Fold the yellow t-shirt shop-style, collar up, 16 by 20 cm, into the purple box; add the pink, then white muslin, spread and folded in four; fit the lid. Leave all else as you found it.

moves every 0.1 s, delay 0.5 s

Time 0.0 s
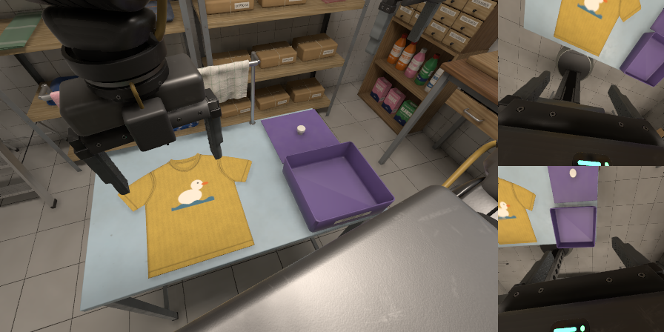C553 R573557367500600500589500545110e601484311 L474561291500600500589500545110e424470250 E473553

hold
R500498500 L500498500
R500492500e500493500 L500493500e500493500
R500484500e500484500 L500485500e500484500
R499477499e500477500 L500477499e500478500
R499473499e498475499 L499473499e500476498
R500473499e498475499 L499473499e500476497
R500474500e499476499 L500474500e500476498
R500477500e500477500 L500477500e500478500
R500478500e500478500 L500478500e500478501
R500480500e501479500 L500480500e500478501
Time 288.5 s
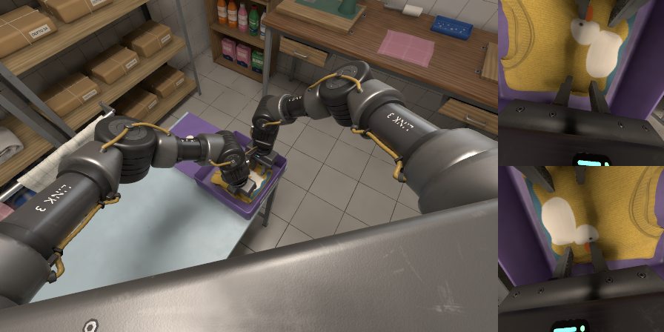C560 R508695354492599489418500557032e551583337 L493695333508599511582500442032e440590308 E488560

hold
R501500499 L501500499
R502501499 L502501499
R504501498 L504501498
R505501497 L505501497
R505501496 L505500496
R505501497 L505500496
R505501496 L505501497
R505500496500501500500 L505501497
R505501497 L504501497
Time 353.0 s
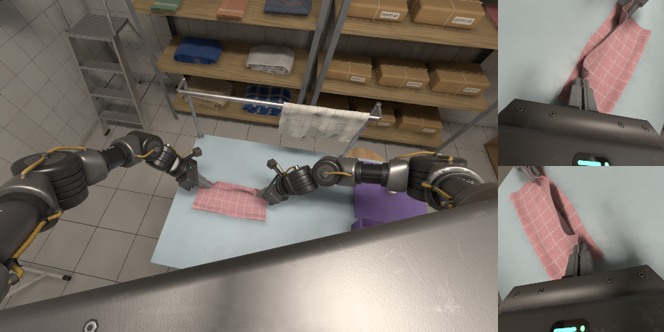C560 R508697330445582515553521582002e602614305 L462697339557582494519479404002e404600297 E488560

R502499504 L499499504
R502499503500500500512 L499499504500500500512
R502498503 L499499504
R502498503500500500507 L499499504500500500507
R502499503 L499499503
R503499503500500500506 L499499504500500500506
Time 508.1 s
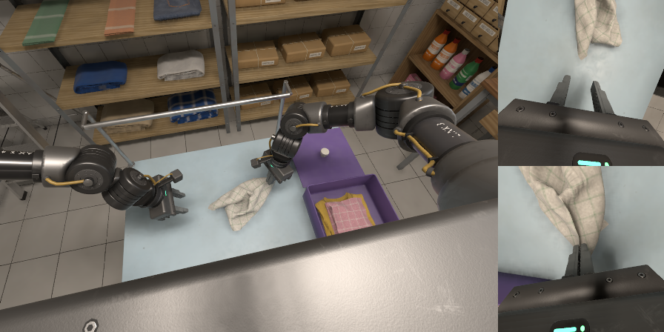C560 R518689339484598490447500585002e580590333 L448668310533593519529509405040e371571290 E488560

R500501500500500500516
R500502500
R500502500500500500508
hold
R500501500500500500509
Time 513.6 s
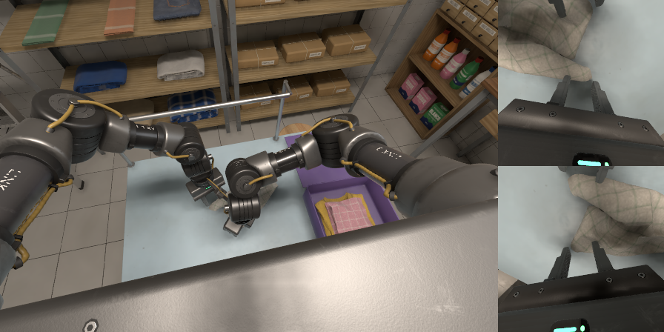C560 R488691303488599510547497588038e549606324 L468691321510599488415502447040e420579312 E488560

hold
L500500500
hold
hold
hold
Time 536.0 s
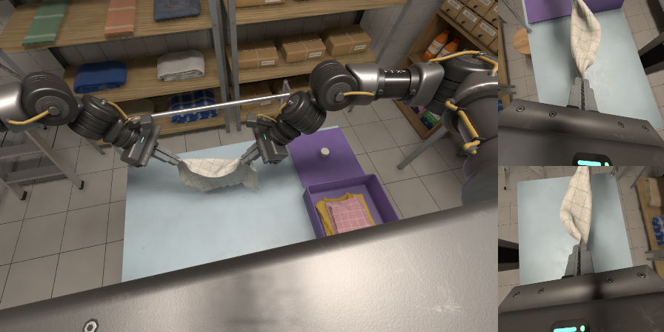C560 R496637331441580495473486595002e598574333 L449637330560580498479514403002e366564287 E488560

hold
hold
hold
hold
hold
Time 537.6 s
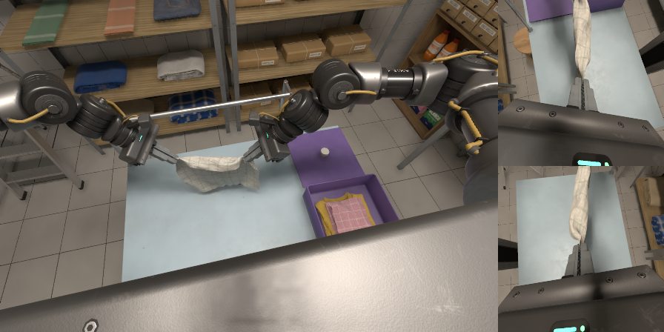C560 R498638333441581496473485595002e600574332 L447638332560580499479514403002e366565287 E488560

R501511483501499500500 L501510483
R501509483502499500500 L500509482501501501500
R501509482 L500510482
R501509482501499499500 L501510482501501501500
R501510482 L501509482
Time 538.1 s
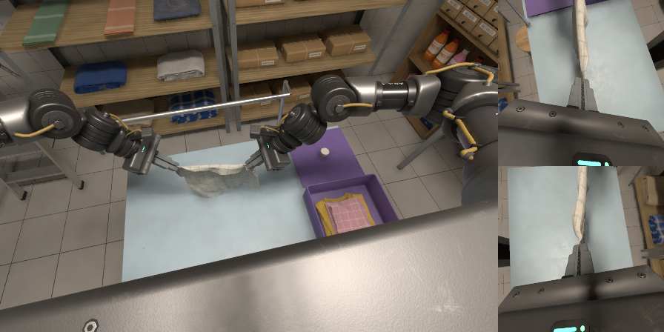C560 R498646329442582499472481594002e600579331 L446646328559581502479518404002e364568284 E488560

R501511483501499499500 L500510483501501501500
R501512483501499499500 L500512484
R501512484501499499500 L501512484501501501500
R501512484501499499500 L500513484501501501500
R501513485501499499500 L500512485501501501500
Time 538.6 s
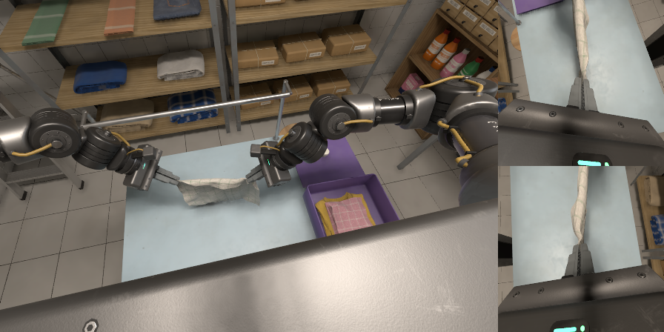C560 R499650321443582500470480593002e600584329 L446651319557582503477520405002e361571280 E488560

R501513485501499499500 L500513485501501501500
R501514485501499499500e498510495 L501513485501501501500
R501513485502499499500 L501513485501501501500
R501513486502499499500 L501513485501501501500
R501514485501499499500 L500514485501501501500
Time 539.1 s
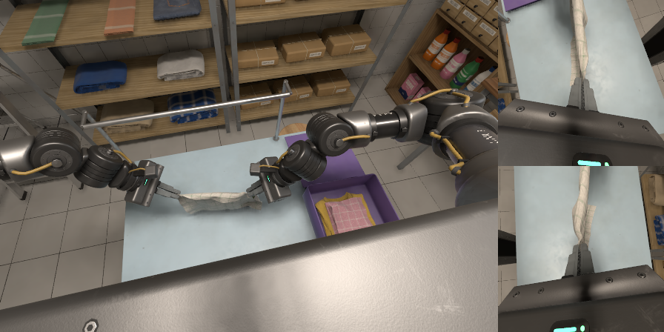C560 R499656313444583500469478592002e599591326 L446657311556583504475521405002e360576276 E488560

R500514485501499499500 L500514485501501501500
R501514485501499499500 L500513485501501501500
R501513486501499499500 L500513485501502501500
R501514486501498498500 L500514485501502502500
R501514486 L501514486501501502500e500506496
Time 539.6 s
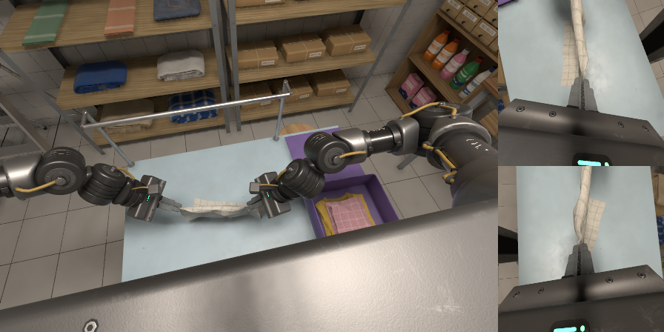C560 R499664305445584501466477591002e598597323 L447664303555583504473522406002e359580272 E488560

R501514485501499499500 L501514486501501501500
R501514485501499499500 L501514486501501501500
R501514486501499499500 L500514485501501501500
R501514487502499499500 L500514486501501501500
R501515486501499499500 L500515487501501501500
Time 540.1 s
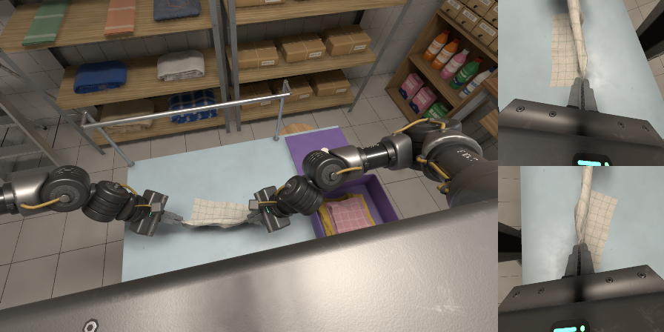C560 R500671298447585501464476590002e597604318 L447671296553585504470523407002e359585269 E488560

R501515486501499498500 L501515486501501502500
R501514487501498498500 L501514486501502502500
R501514486 L501514486501502501500
R501514486501499499500e499510489 L500514487501501501500
R501515486501499499500e498511489 L500515486501501502500
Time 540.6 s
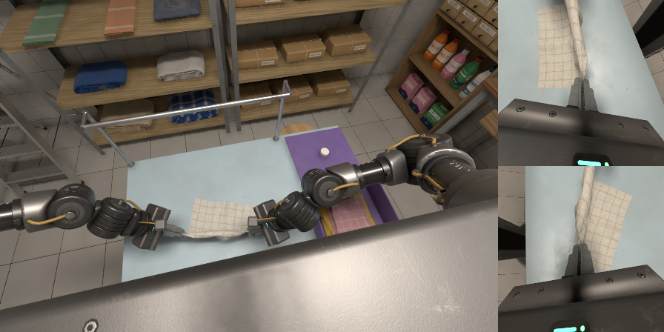C560 R500678291449586502462475589002e597611312 L447678289552585505468524408002e360590266 E488560

R500514486502499499500e498511489 L500514486501501502500
R501514486501499498500e498511488 L500514486501501502500
R501513486501499498500e498510488 L500513486501501502500
R501514486501499498500e497510488 L500514485501501502500
R501514484501499498500 L501514484501501502500
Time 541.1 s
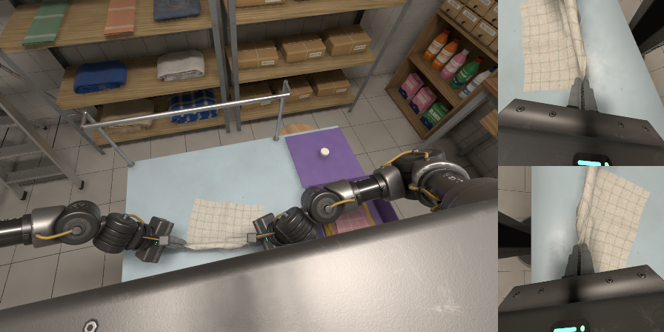C560 R500686284451587502459475588002e596616307 L448685282550587505465525410002e360595262 E488560

R501513485501499498500 L501513485502501502500
R501513485501499498500 L501512485501501502500
R501509489501499498500 L500509489501501502500
R500506492 L500506492
R500504497 L500504496
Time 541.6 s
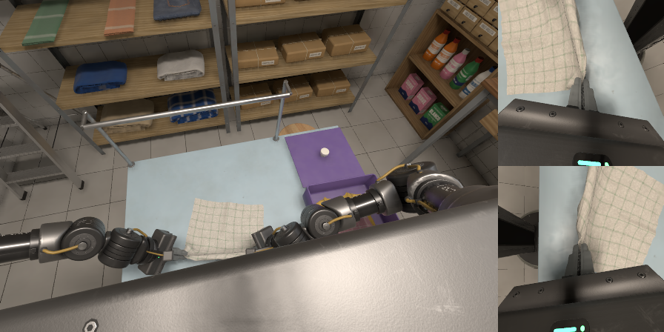C560 R500693277453588503457474586002e595622301 L448693274547588505463525411002e362600258 E488560

hold
R501501499
hold
hold
hold
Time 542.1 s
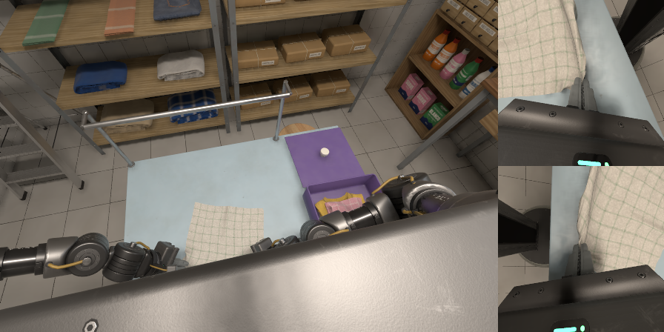C560 R501697271456590503455474585002e593625297 L448698269545589506461526412002e363603255 E488560

R500500500500500500507 L499499500500500500507
R500500500500500500515 L499498500500500500515
R500499500
R500498501500500499513 L500498500500500500516
hold
R500498501500500500509 L501499500500500500509
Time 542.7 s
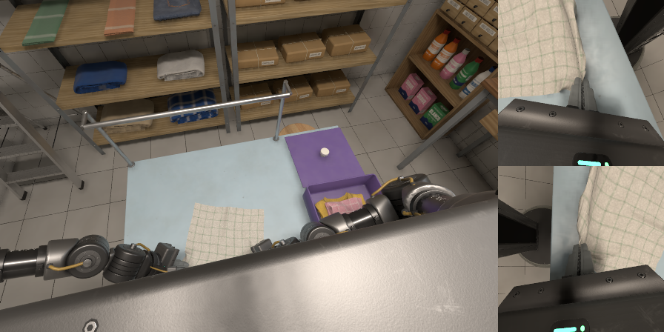C560 R501697271456590504455474585002e594625297 L448698269545589506461526412002e363603255 E488560

R500498500 L501499500
R500497500 L501498499
R500495500 L500495499
R500492500 L500492500
R500487500 L500487501e496492505
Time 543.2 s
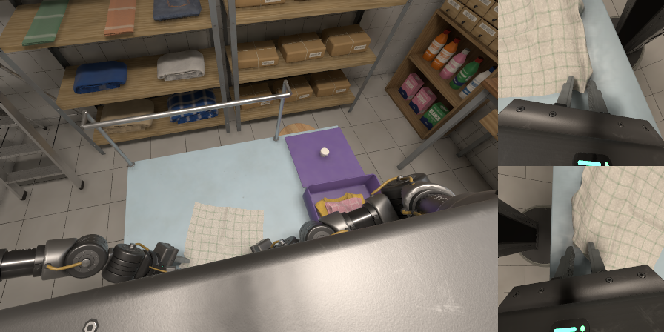C560 R501697271456590504455475585035e593625297 L448697269544589506461526412035e362602255 E488560

R500484500500500500503 L500484500499500500503
R500482500 L500482500
R500483501500501500500 L500483501
R501488504499504498500 L501487506499498502500
R502494507497508496500 L503492511498495504500
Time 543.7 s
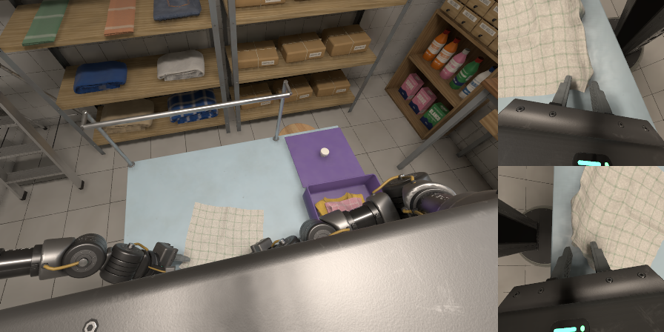C560 R501693271456590504455474585035e594624298 L448694269545589506461526412035e361601256 E488560

R502497510496511495500 L504497516497494505500
R503499512496512495500 L505499518496493505500
R503500513496513495500e479496514 L504500518496493505500
R503501511496513495500 L504500517496493505500
R503501511496513495500 L504500516496493506500
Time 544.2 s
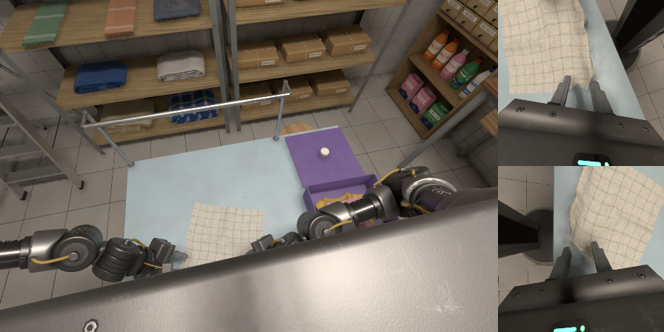C560 R501686273458591504459477588038e591622302 L448686271542591506463523410038e361597260 E488560

R504501510495512494500 L504500516496493506500
R504501512496512494500 L505500517496493506500
R503500512496513494500 L504500517496494505500
R503501511496513495500e479490516 L504500517496494505500
R503501510496512495500e480485519 L504500516496493505500
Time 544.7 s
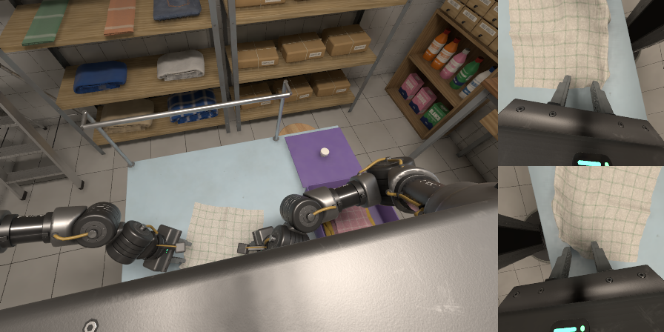C560 R503686278467594506477486596038e582621308 L451686279533594504472514405038e368597272 E488560

R503501508497509496500e484486517 L503500513497494505500
R501500505498506497500e488490511 L502500508
R501500503499504498500e494495507 L501500504499499501500
hold
R500500499
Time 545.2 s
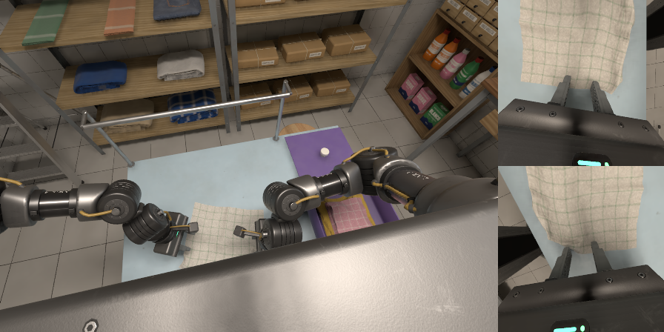C560 R504686284477597505498494600038e572617315 L453686288524597501483505402038e378596284 E488560

hold
hold
R499502500499500500500e499498502 L501502500500500501500
R497505500e496496504 L502505499
R495508500499500499500e493497504 L502508499499500501500
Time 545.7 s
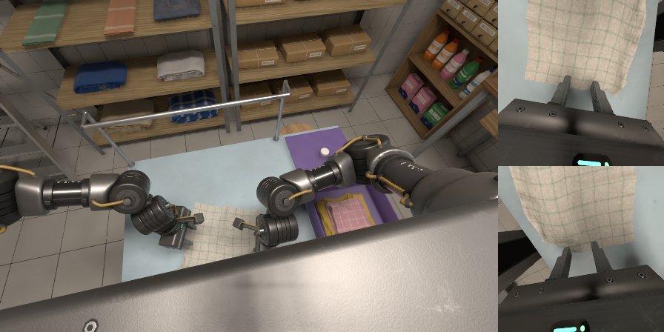C560 R505687285480598505504496600038e569614318 L453687290522598500486503401038e380595286 E488560

R493510500498501498500e491499502 L502510499499500502500
R493511500e492501500 L502511500499500502500
R493511500498501499500 L503511499499500502500
R495508500 L502509499
R496505500499500499500 L502506499499500501500
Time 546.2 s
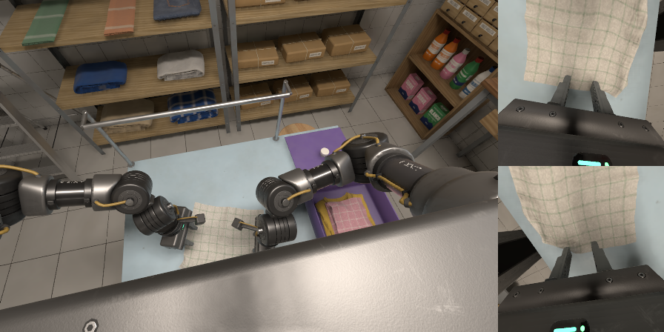C560 R503688285480598504504497600038e567613319 L454688290521598499486502401038e382596287 E488560

R498503499
hold
hold
hold
R500501500 L500501500
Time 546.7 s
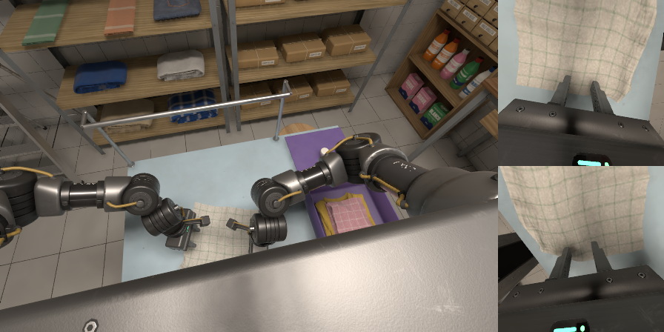C560 R500693285483598501505499600038e564614318 L455693289518598498486500401038e385599287 E488560

R500504500 L500504500
R500507500 L500508500
R500510500 L501510500
R500511500 L501511500
R500512500 L501512499
R500511500 L500511499
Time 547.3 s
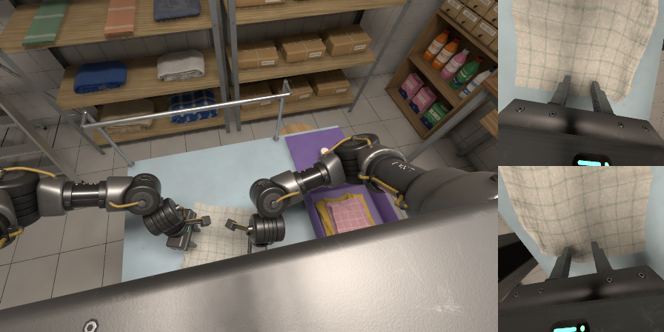C560 R500694285483599501505500600038e564615318 L455694290518598497486500401038e386599287 E488560

R500509500 L500508500
R500507500 L499507500500500500497
R501505500 L499505500
R501504500 L499503500
R501503501
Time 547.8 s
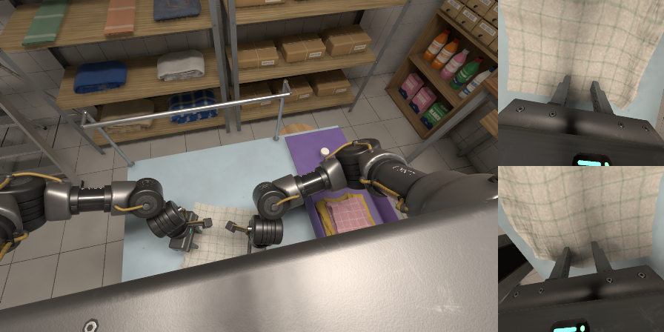C560 R500699285483599501505500600038e565617316 L455699289518598497486500401038e387603286 E488560

R501502500 L499502501
hold
R501501500
L499501500500500501503
hold
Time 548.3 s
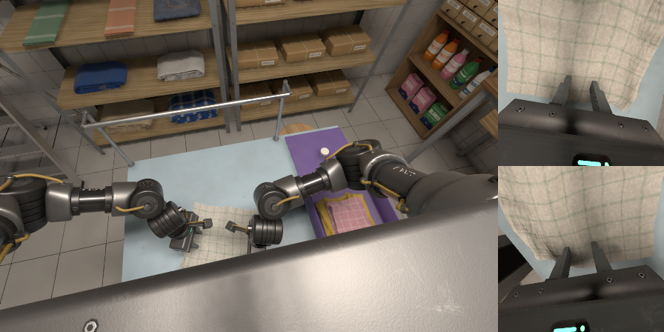C560 R500699285483599501505500600038e566617316 L455699290518598497486500401035e387603286 E488560

hold
L499501500
hold
hold
L499501500500499500497
L499501500500499500490
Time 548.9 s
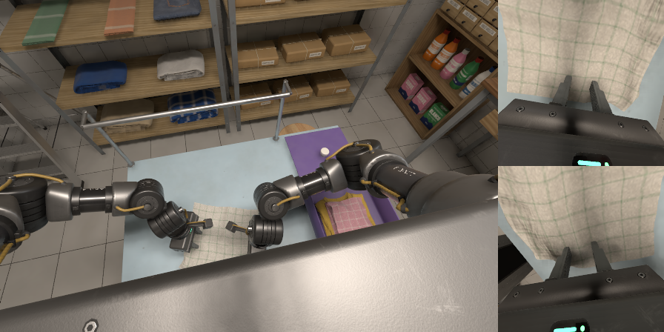C560 R500699285483599501505500600038e566617316 L455699289517598497486500401038e387603286 E488560

L499501500500500500497
L499501500500500500509
hold
hold
L500501500500500500490
L500502500
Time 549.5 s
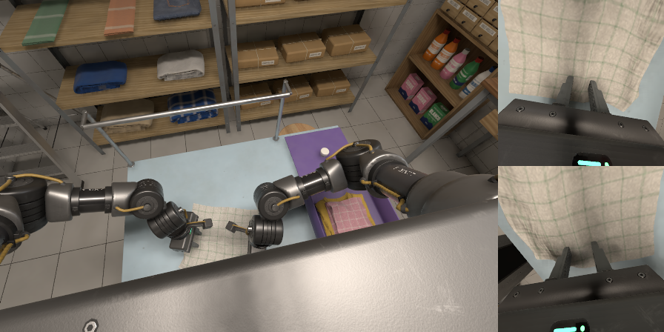C560 R500699285483599501505500600038e566617316 L455699290517598498486500401028e387603286 E488560

hold
hold
L500502500499500500490
hold
L499502500500500500500
hold
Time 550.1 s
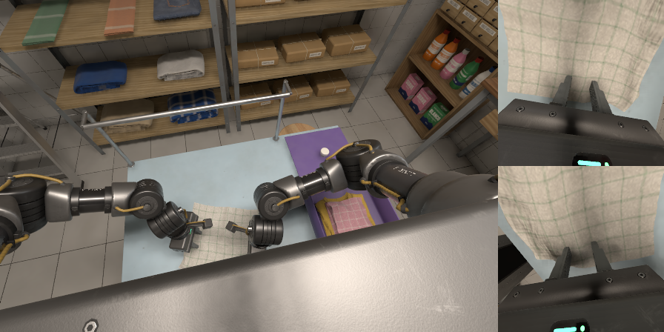C560 R500699285483599501505500600038e566617316 L455699290518598498486500401028e387603286 E488560

L499502500500500500491
hold
hold
hold
L499502500500500500495
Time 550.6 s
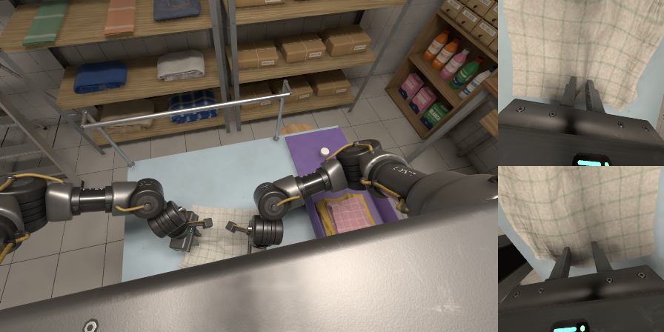C560 R500699285483599501505500600038e566617316 L455699290518598497486500401018e387603286 E488560

L499502500500500500495
hold
hold
hold
hold
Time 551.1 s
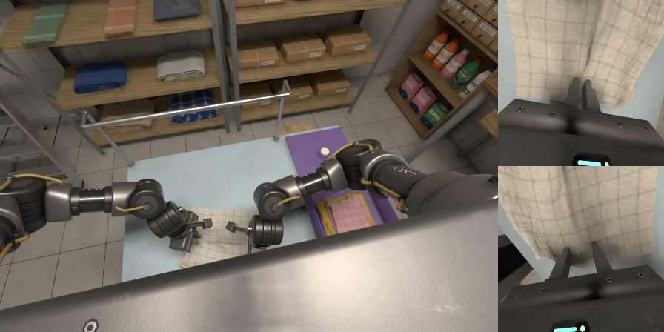C560 R500699285483599501505500600038e566617316 L455699290518598497486500401002e387603286 E488560

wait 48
R501502501500500500490
hold
hold
R500502500
R500502500500500499490
hold
R500501501500500500500
hold
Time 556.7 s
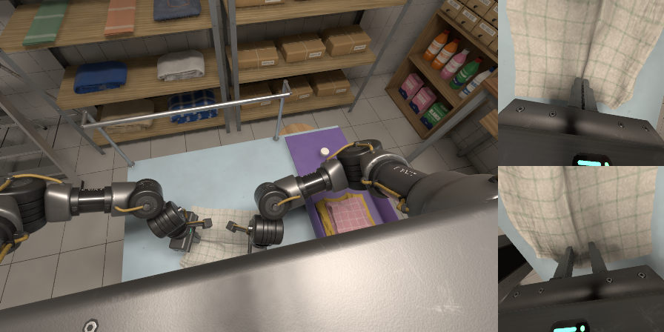C560 R500699285483598501505500600028e566617316 L455699290518598497486500401002e387603286 E488560

R500502500500500500491
hold
hold
hold
R500501501500500500495
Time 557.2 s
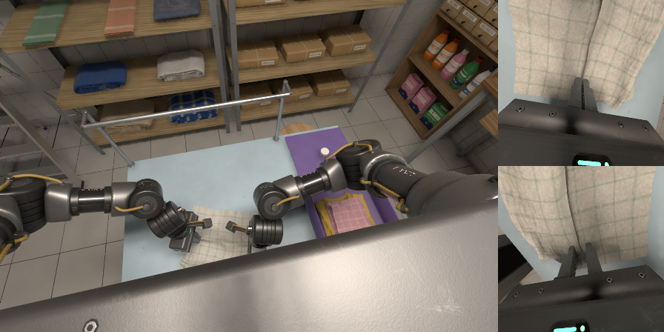C560 R500699285483599501505500600018e566617316 L455699290518598497486500401002e387603286 E488560

R500501501500500500495
R500502501
hold
hold
hold
hold
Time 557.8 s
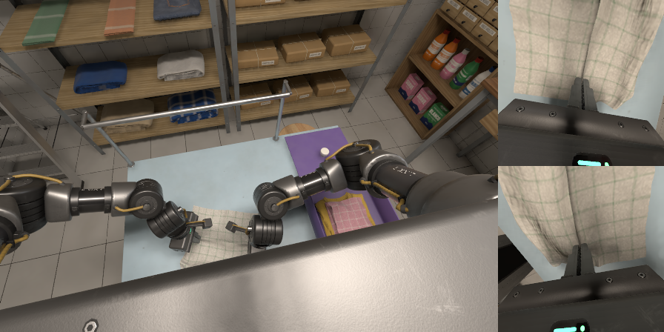C560 R500699285483599501505500600002e566617316 L455699290518598497486500401002e387603286 E488560

hold
hold
R501501501
hold
R500502501
hold
hold
hold
R500501500
hold
R500502500
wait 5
R500501500
hold
R500502501
hold
hold
hold
hold
R500501500
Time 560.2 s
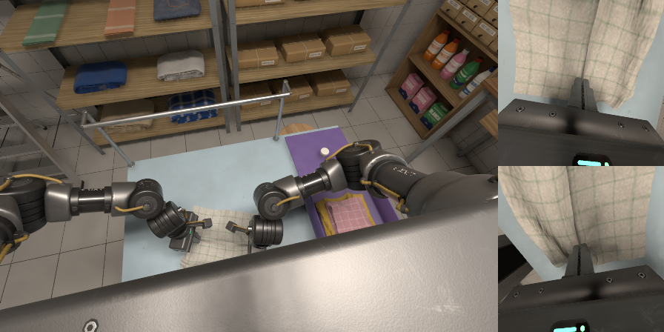C560 R500699285483599501505500600002e566617316 L455699290518598497486500401002e387603286 E488560

hold
R500502500
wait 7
R500501500
hold
R500502501
hold
hold
hold
hold
R500501500
hold
R500502500
hold
hold
hold
hold
R500501501
L500501500
R500500501
R500499500 L500500500
hold
hold
hold
hold
hold
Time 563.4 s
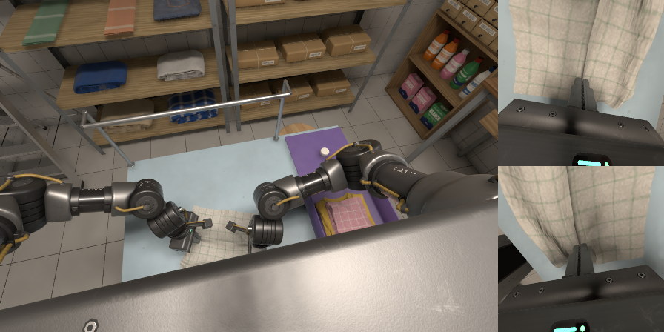C560 R500699285483599501505500600002e566617316 L455699289518598497486500401002e387603286 E488560

hold
R500498500 L500498500
R500495500 L500495500
R500492500 L500491500
R500490500 L500489500
R500488500 L500488500
R500488500 L500489500
R500488500 L500488500
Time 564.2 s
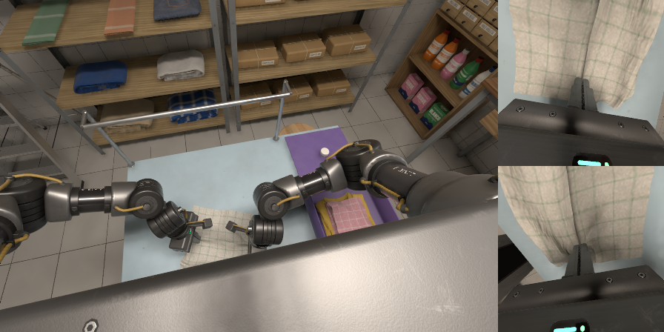C560 R500698285483599501505500600002e566617316 L455698289518598497486500401002e387602286 E488560

R500488500 L500488500
R500488500e493491508 L500488500
R500489500e491489510 L500489500
R500491500e491489510 L500491500
R500494500e493491508 L500494500
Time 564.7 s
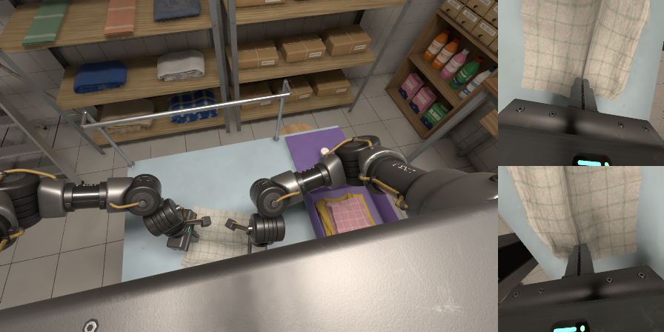C560 R500692285483599501505500600002e564615318 L455692289518598497486500401002e386599287 E488560

Re496494505
hold
hold
hold
hold
